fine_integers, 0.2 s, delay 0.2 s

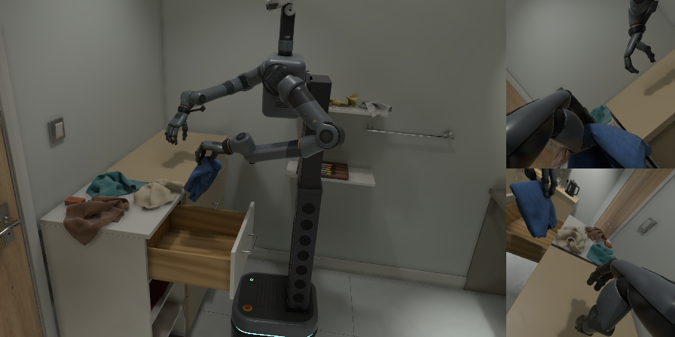R 547 -86 1089, 0 0 -100, 42 91 0, 58, tips 17 10 123, 27 84 124, 6 84 124, -16 84 121. L 366 221 1110, 51 -10 -86, -84 15 -52, 3, tips 16 -33 125, 24 -52 125, 6 -52 126, -13 -46 120. Base. Camera 37 1776 1735, 6 -92 -38, -99 -9 5
54665,-8570,108918,6805,30643,23,5764,1707,991,12336,2695,8389,12417,560,8421,12448,-1586,8350,12116,36585,22142,110995,-17517,21072,-5974,268,1598,-3300,12460,2390,-5206,12537,560,-5229,12643,-1251,-4618,11989,0,0,0

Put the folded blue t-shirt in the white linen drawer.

54648,-8593,108923,6778,30637,18,5758,1716,994,12334,2683,8398,12416,560,8327,12375,-1606,8367,12119,37078,27580,108877,-18261,20625,-5440,0,1925,-5765,11598,2302,-3699,11977,560,-4306,12189,-1288,-4494,11947,-2,0,-4
